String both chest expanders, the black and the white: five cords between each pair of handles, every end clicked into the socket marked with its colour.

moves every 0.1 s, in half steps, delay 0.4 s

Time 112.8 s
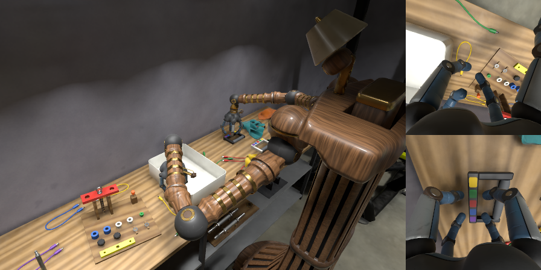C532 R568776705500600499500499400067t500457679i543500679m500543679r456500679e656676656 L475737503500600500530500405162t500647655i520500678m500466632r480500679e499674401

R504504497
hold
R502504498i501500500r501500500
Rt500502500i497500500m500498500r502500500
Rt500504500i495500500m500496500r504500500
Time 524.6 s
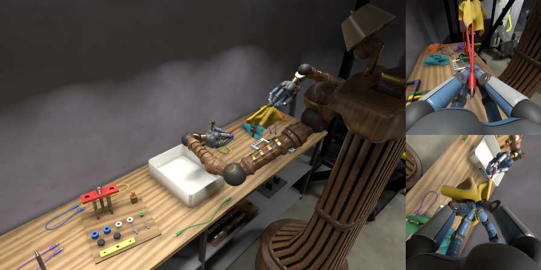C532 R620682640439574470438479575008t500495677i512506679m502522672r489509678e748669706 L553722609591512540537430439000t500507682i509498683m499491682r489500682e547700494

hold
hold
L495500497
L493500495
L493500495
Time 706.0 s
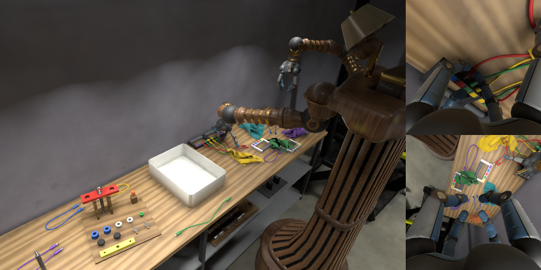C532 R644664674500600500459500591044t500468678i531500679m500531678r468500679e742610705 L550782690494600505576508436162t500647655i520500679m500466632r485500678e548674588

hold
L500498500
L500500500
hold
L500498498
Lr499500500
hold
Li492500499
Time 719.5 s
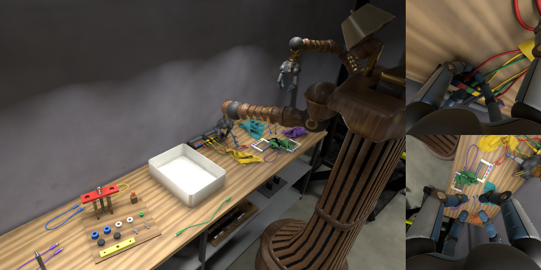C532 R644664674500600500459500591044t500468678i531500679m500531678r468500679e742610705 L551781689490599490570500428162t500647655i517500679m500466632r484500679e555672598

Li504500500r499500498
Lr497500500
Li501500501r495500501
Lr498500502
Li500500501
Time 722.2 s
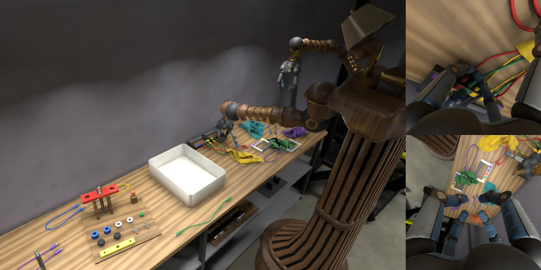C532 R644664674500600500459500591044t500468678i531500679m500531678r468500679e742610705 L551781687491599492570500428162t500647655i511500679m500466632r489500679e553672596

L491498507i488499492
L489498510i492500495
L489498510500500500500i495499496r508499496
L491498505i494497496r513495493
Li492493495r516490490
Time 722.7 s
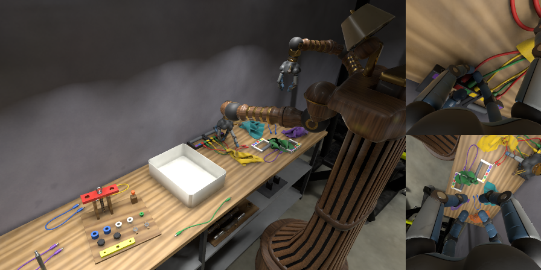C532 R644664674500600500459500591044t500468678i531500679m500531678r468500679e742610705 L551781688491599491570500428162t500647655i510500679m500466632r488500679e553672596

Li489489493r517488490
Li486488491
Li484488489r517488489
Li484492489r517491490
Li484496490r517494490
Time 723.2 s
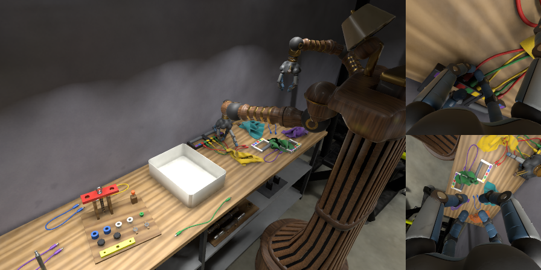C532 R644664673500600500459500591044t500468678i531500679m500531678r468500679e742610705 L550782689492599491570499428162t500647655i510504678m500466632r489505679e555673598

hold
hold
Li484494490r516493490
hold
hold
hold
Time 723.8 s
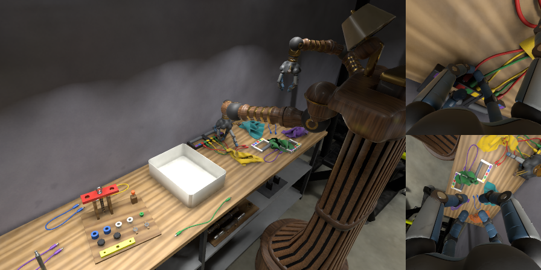C532 R644664673500600500459500591044t500468678i531500679m500531678r468500679e742610705 L550782689492599490570499428162t500647655i510502678m500466632r489504679e555673598

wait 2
L491496505
L487496510
L484496513
L480496515
L478496517
L476496518
L476496518
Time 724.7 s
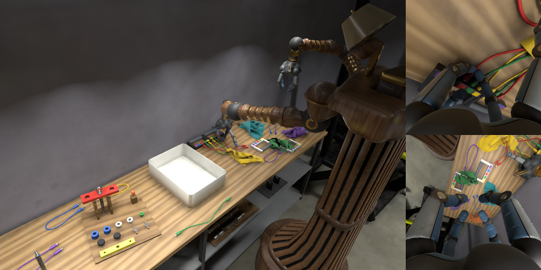C532 R644664673500600500459500591044t500468678i531500679m500531678r468500679e742610705 L549782689492599490570499428162t500647655i510505678m500466632r489506679e556673599

L478496515
hold
hold
hold
L479494509
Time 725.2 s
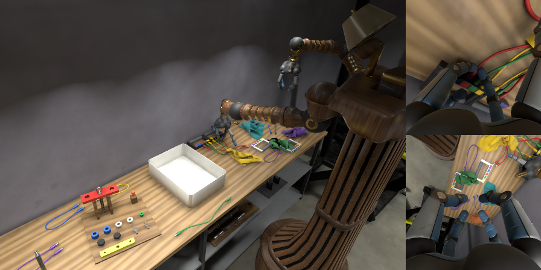C532 R645664673500600500459500591044t500468678i531500679m500531678r468500679e742610705 L548782692492599490569498428162t500647655i510509678m500466632r489515678e559674601

L475494510
L475494512
L481496511e510494515
L481498511
L479498511
L479498509
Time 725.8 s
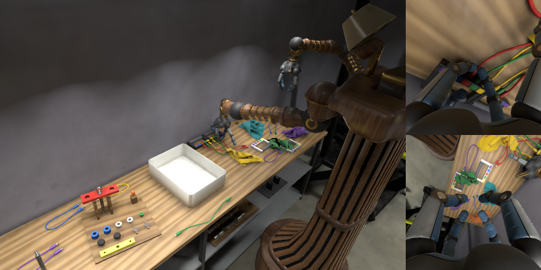C532 R645664673500600500459500591044t500468678i531500679m500531678r468500679e742610706 L547782693492599490569498428162t500647655i510509678m500466632r489516678e560674602

L477498507
hold
L479496507
hold
L483498509
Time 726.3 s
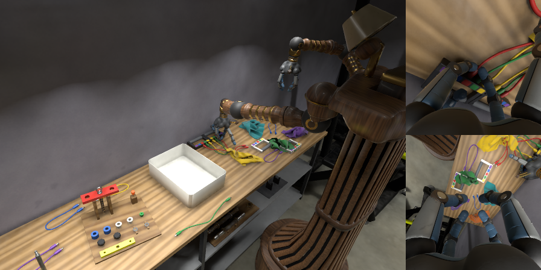C532 R645664673500600500459500591044t500468678i531500679m500531678r468500679e742610705 L546782693493599490569498428162t500647655i510510678m500466632r489517678e560673603

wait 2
L494498499
L502498490
L508500485
L512500482
L508500487
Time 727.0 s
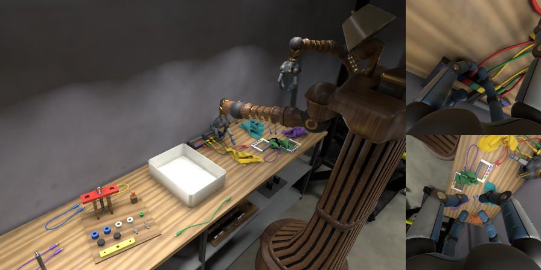C532 R645664673500600500459500591044t500468678i531500679m500531678r468500679e742610705 L546781693492599490569498428162t500647655i512512678m500466632r488516678e560673603

hold
hold
hold
Li505500500r496500500
Li508500501r493500501
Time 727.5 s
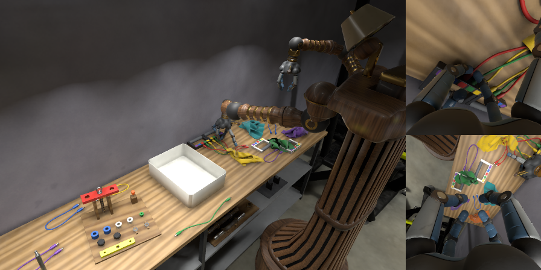C532 R644664674500600500459500591044t500468678i531500679m500531678r468500679e742610706 L548781690491599491569500428162t500647655i512497679m500466632r488500679e555673599

Lr492501501
Li508500500r492500501
Li506500501r493499502
Li504500501r497498502
Li500500502r505497500
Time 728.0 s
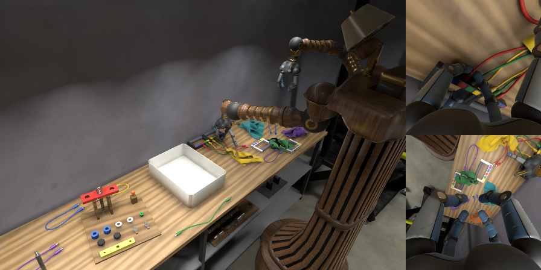C532 R644664674500600500459500591044t500468678i531500679m500531678r468500679e742610705 L548781690491599491570500428162t500647655i516497679m500466632r486500678e555673598

Li494500500r508497499
Li492500499r508496499
Li492500499r508498499
Lr506499498
Li499500499r504500498
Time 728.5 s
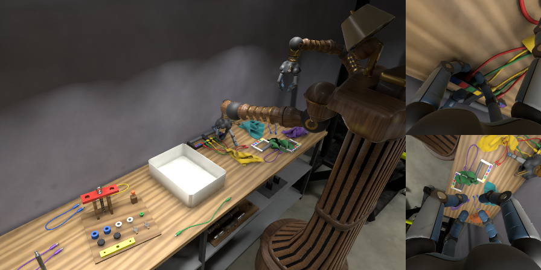C532 R644664674500600500459500591044t500468678i531500679m500531678r468500679e742610705 L549781690491599491570500428162t500647655i520497679m500466632r483500679e555672598

Li502500499r501501498
L503500495i507499500r496502500
L509498491i508499500r492503501
L510498488i508499501r492503501
L506498489i506500501r499500500
L505498493i501501502r503499499
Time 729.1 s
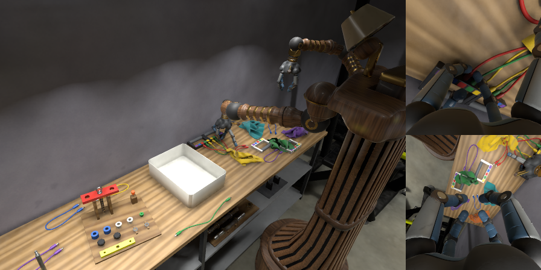C532 R644664673500600500459500591044t500468678i531500679m500531678r468500679e742610705 L548781690491599491570500428162t500647655i515497679m500466632r488499679e555673598

L501498496i493503500
Li492504500r503499500
Li492504499
Li497501499
Li501499500
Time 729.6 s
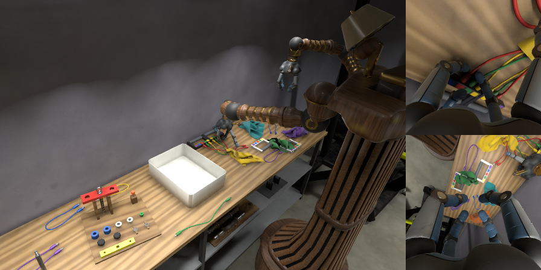C532 R644664673500600500459500591044t500468678i531500679m500531678r468500679e742610705 L550781688491599491570500428162t500647655i522495679m500466632r483501679e554672596

Li503500500
Li503501501
Lr499500500
hold
Li501500500
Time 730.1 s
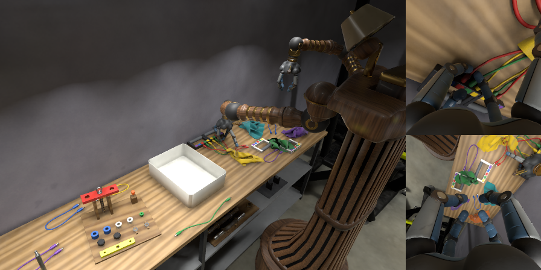C532 R644664674500600500459500591044t500468678i531500679m500531678r468500679e742610705 L550781688491599491570500428162t500647655i514498678m500466632r486500679e554672596

L502488498
L502474498e501486506
L503454495e492472501
L507438491e485466494
L517436479
L524442472
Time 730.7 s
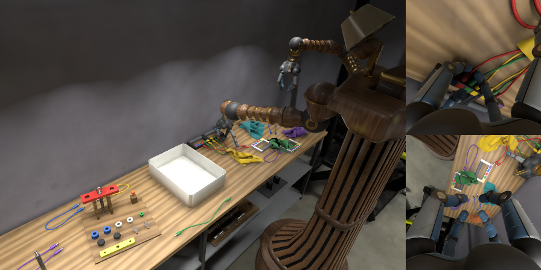C532 R644664674500600500459500591044t500468678i531500679m500531678r468500679e742610705 L550780688491599491570500428162t500647655i517500679m500466632r485500679e553672596

L522458474
L514474484
L507488491
hold
hold
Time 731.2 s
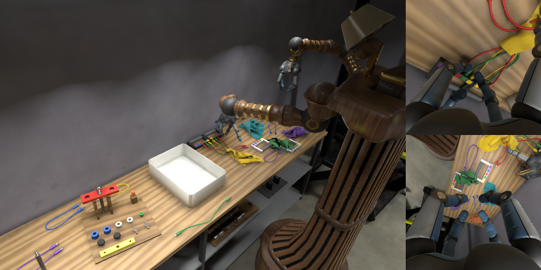C532 R644664673500600500459500591044t500468678i531500679m500531678r468500679e742610705 L554765684491599492570501428162t500647655i517500679m500466632r485500679e547663591

hold
Lt500492507i508500500m500507502r492500501
Lt500477517
Lt500467521i508500500m500507502r492500500
Lt500468517i508500500m500507502r492500500
Lt500467513i508500500m500507502r492500500
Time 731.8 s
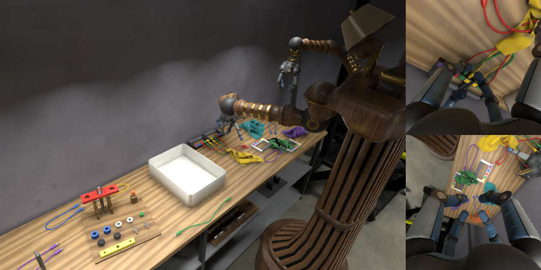C532 R644664674500600500459500591044t500468678i531500679m500531678r468500679e742610705 L555763682491599491570500428162t500647655i517500679m500466632r485500679e545661590

Lt500466509i509500500m500507502r492500500
Lt500465506m500507501r492500499
Lt500465502m500507501r494500499
Lt500465498m500507501
Lt500466495m500507501
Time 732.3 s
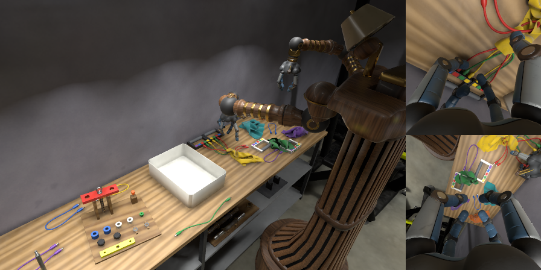C532 R644664674500600500459500591044t500468678i531500679m500531678r468500679e742610705 L555763682491599491570500428104t500601682i530500679m500477636r472500680e545661590

Lt500474493m500505502
Lm500503503
L502498500m500501505
L512500502501496496500m500500505
L525500506504492489500m500499505
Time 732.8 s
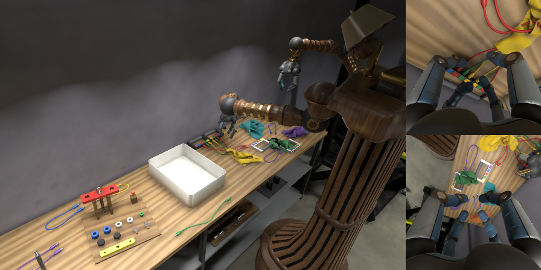C532 R644664674500600500459500591044t500468678i531500679m500531678r468500679e742610705 L555763682491599491570500428044t500549684i535500679m500486638r466500679e545661590

L542502512507488481500m500498506e504518497
L557502516510482474500m500498506
L563502519510480472500m500498506
L565504519512480472500m500498505
L565504519512480472500m500498505e504542487
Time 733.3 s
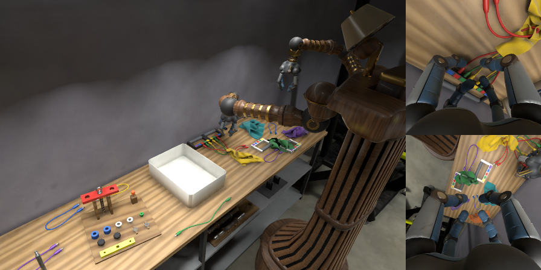C532 R644664674500600500459500591044t500468678i531500679m500531678r468500679e742610705 L558763683495600492572498430027t500535678i535500679m500488645r465500679e546662589

L563502519512480470500m500498505e506542487
L565502519512480470500m500497505e508546485
L565504519512482472500m500497505e510550484
L565506519512482472500m500497505e512554482
L565506517512480470500m500497505e513558480
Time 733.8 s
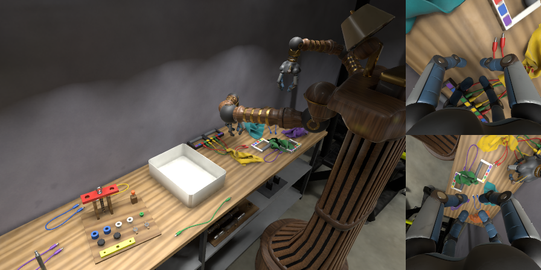C532 R644664674500600500459500591044t500468678i531500679m500531678r468500679e742610705 L576764690521598503581485444030t500535678i535500679m500485653r465500679e546671586

L565504519512480470500m500497505e517562477
L568506520512480472500m500497505e519560481
L568508524511484476500m500497505e525552494
L563510529510488482500m500497505e529542508
L558512534506492489500m500496505e534528523
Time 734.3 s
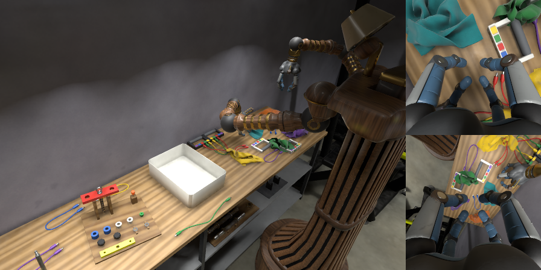C532 R644664674500600500459500591044t500468678i531500679m500531678r468500679e742610705 L595765696544588519584467457034t500535678i535500679m500481661r465500679e548684581

L552512535m500496505e534516537
L548512535502498498500m500495504e535508543
L543514534m500495504
L534510525m500495504
L525506517m500496504
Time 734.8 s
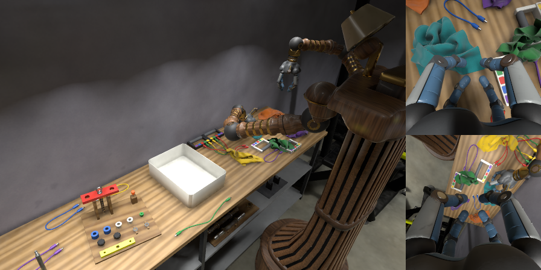C532 R644664673500600500459500591044t500468678i531500679m500531678r468500679e742610705 L613767705557576532582454465039t500535678i535500679m500476670r465500679e554696581

L511500508m500496504
Lm500497503
hold
hold
L502498498
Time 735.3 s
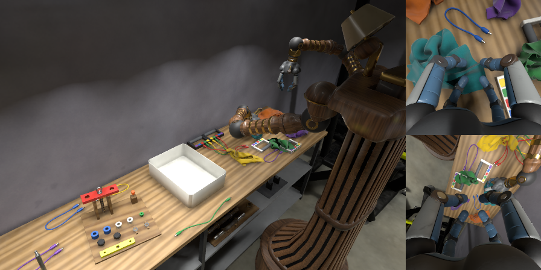C532 R644664674500600500459500591044t500468678i531500679m500531678r468500679e742610705 L624771713557575533581453466047t500535678i535500679m500468676r465500679e562697590

hold
hold
hold
Lt500489502i492500501m500508501r508500501
hold
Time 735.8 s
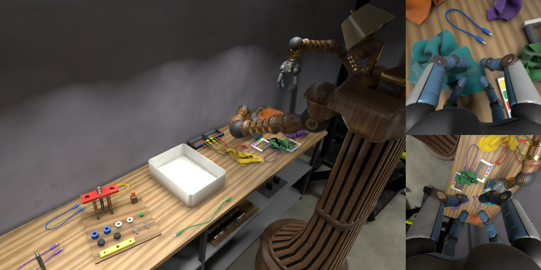C532 R644664674500600500459500591044t500468678i531500679m500531678r468500679e742610705 L624771714557575533581453466050t500535678i535500679m500465679r465500679e562697590

Lt500487500i492500501m500508501r508500501
Li491500500m500510499r509500500
Li492500499r508500499
hold
Lm500503499
hold
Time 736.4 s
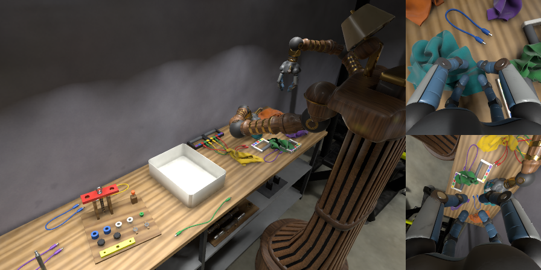C532 R644664674500600500459500591044t500468678i531500679m500531678r468500679e742610705 L624771714557575533581453466030t500522680i527500680m500473681r473500680e562697590

hold
L510500502500498500500
L526504510500494500500
L541510518502490500500
L550512523502486500500e524504523
L554512524502482500500e524502525
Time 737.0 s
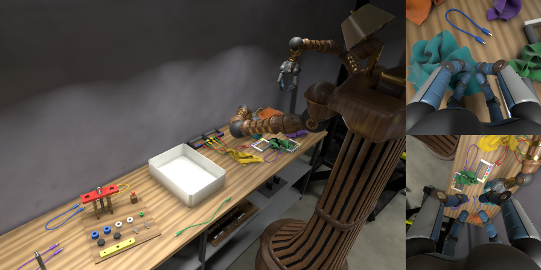C532 R644664674500600500459500591044t500468678i531500679m500531678r468500679e742610705 L624771714557575533581453466020t500520679i520500679m500480679r480500679e562697590

L554508524502480500500e525504521
L556504522504480497500e525508519
L554502520506478497500e523508517
L550502521504480497500e525506521
L544500524502484498500e530502524
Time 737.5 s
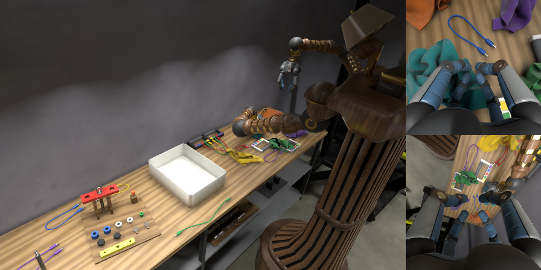C532 R644664674500600500459500591044t500468678i531500679m500531678r468500679e742610705 L635774720554575539584453474020t500520679i520500679m500480679r480500679e567698595

L538500525502486500500e532502526
L532502524502488500500e532502526
L525508517502490500500
L516514510
L507516503502496500500
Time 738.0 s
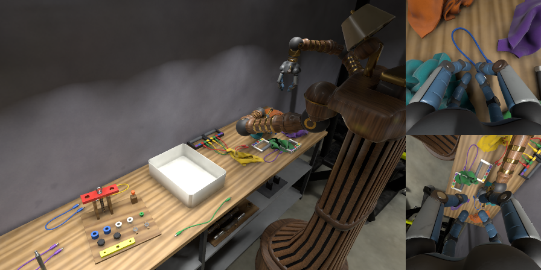C532 R644664674500600500459500591044t500468678i531500679m500531678r468500679e742610705 L649775728547573549587451489020t500520679i520500679m500480679r480500679e573699600

L502514500
L499508496
L499500496500500502500r500499500
L499498496
hold
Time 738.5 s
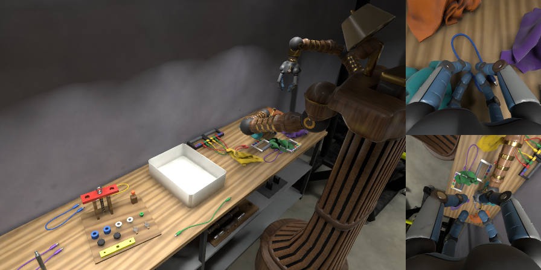C532 R644664674500600500459500591044t500468678i531500679m500531678r468500679e742610705 L655778733544572553587451495020t500520679i520500679m500480679r480500679e579701604

hold
hold
Lr500501500
hold
hold
